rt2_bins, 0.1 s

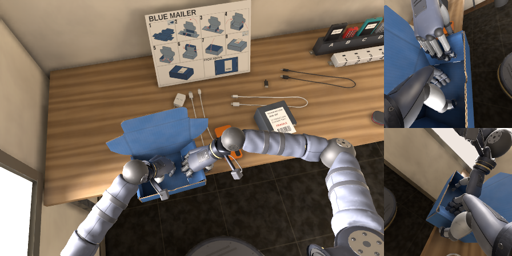R 453 -28 847, 1 4 -100, 11 99 4, 46, tips 15 17 124, 21 78 126, 4 78 126, -12 77 122, -28 79 109. L 483 95 823, -7 16 -98, -42 89 18, 47, tips 15 -16 125, 21 -78 125, 4 -78 125, -12 -78 121, -28 -80 109. Base. Camera 189 92 1777, 42 -16 -89, -37 -93 -1

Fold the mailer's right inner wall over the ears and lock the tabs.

0 128 125 124 130 129 133 164 128 128 128 128 128 128 128 128 128 128 127 128 128 127 128 128 128 128 128 128 128 117 128 128 128 128 128 128 128 128 128 128 128 128 128 128 128 128 128 128
